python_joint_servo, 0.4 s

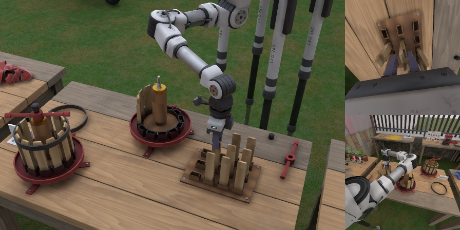R joints 5 99 -99 97 -82 80 151, 634 356 153, 0 0 -100, -87 -49 0, 28. Torso joints 665. Base. Camera 1329 1016 1016, -48 -62 -62, -79 61 -1
arm.servo_j([0.094, 1.721, -1.728, 1.685, -1.437, 1.403, 2.630])
arm.gripper.move(0.028)
torso.move(0.665)
base.move(0.000, 0.000, 0.000)

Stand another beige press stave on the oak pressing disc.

arm.servo_j([0.095, 1.712, -1.736, 1.686, -1.447, 1.394, 2.628])
